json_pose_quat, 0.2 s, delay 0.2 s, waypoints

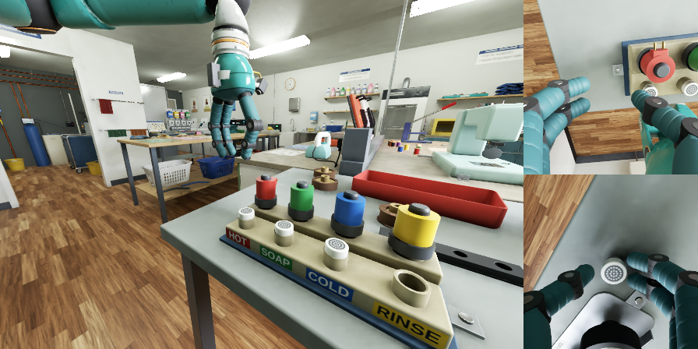R 404 -182 26, 1 0 -100, 66 75 1, 31, tips 0 -25 145, 12 24 146, -12 24 146. L 358 337 142, 0 -1 -100, 3 -100 1, 40, tips 0 29 146, 12 -28 147, -12 -28 147. Base. Camera 172 68 188, 66 70 -28, 73 -68 0
{"right": {"position": [0.404, -0.182, 0.026], "rotation": [0.002, 0.352, 0.936, 0.003], "gripper": 0.031, "thumb": [0.000, -0.025, 0.145], "index": [0.012, 0.024, 0.146], "middle": [-0.012, 0.024, 0.146]}, "left": {"position": [0.358, 0.337, 0.142], "rotation": [0.007, 1.000, 0.015, 0.000], "gripper": 0.040, "thumb": [0.000, 0.029, 0.146], "index": [0.012, -0.028, 0.147], "middle": [-0.012, -0.028, 0.147]}, "base": [0.000, 0.000, 0.000]}

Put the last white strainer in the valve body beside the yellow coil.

{"right": {"rotation": [0.004, 0.348, 0.938, 0.001], "gripper": 0.020, "thumb": [0.000, -0.018, 0.145], "index": [0.012, 0.017, 0.147], "middle": [-0.012, 0.018, 0.146]}, "left": {"position": [0.358, 0.336, 0.142], "rotation": [0.006, 1.000, 0.013, 0.000], "gripper": 0.039, "index": [0.012, -0.028, 0.146]}}
